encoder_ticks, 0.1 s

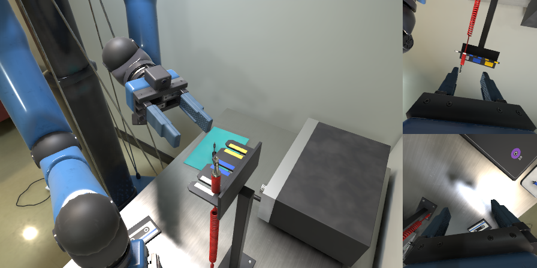R joints 17 23 94 1 -113 -153, 549 -353 133, 6 0 -100, -68 -73 -4, 94. L joints -50 21 113 -38 -63 32, 559 -168 392, 94 -27 -19, 26 96 -8, 52. Torso joints 753. Camera 754 -402 653, -44 60 -67, 82 58 -2
2239,2308,3113,2062,762,307,94,1476,2288,3331,1614,1329,2409,52,753

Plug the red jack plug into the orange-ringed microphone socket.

2239,2308,3113,2062,762,307,94,1467,2288,3307,1614,1360,2380,52,753
